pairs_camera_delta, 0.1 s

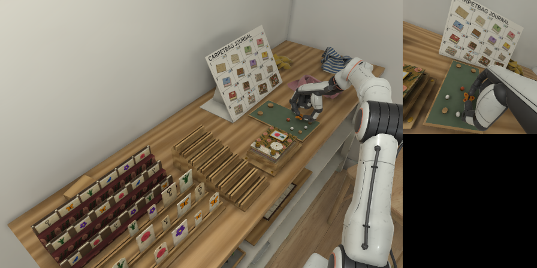R 414 -69 1299, -14 82 55, -55 -53 65, 5, tips 24 45 155, 26 83 157, 9 61 91, -14 58 82, -30 59 74. Base. Camera 1634, -3 -76 -65

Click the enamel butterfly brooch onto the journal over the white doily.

position x=+0 y=+0 z=+0 rotation rx=-0.1 ry=+0.0 rz=+0.0 grip=-5 thumb thumb_x=+1 thumb_y=+6 thumb_z=-2 index index_x=+1 index_y=-5 index_z=-2 middle middle_x=+0 middle_y=+2 middle_z=-3 ring ring_x=+0 ring_y=+2 ring_z=-3 little little_x=+0 little_y=+1 little_z=-2 | base forward=+0 left=+0 turn_left=+0.0
